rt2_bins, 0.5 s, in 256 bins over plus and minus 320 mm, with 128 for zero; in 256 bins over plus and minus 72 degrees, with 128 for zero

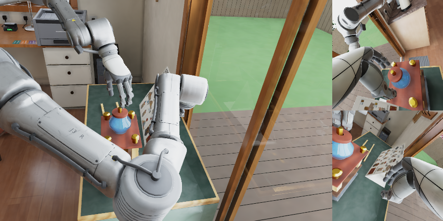R 536 -403 322, 0 1 -100, 71 71 1, 24, tips 15 31 134, 26 71 136, 6 71 135, -11 44 71. L 444 -218 386, 0 -2 -100, 15 99 -2, 71, tips 11 -7 134, 26 -94 136, 7 -95 135, -11 -43 71. Base. Camera -71 -775 866, 68 46 -57, 60 -79 9

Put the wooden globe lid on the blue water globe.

0 128 129 128 127 128 128 196 128 128 128 128 128 128 128 128 128 128 128 128 154 176 127 129 128 155 79 128 128 128 128 128 128 128 128 128 128 128 128 128 128 128
